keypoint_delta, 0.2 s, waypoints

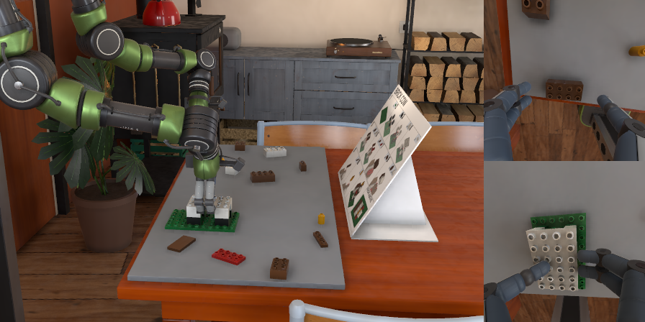R -75 552 1285, 2 99 13, -9 13 -99, 35, tips 0 -28 126, 12 25 128, -12 25 129. L -131 553 1805, 0 100 1, -3 1 -100, 100, tips 0 60 146, 12 -58 147, -12 -58 147. Base. Camera 610, 0 33 95, 100 0 0

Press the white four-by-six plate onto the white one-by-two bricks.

R500497500500499505499500496t500499501i500501500m500501500 L499500500501499520500499478t500488500i500512500m500512500 B500500500
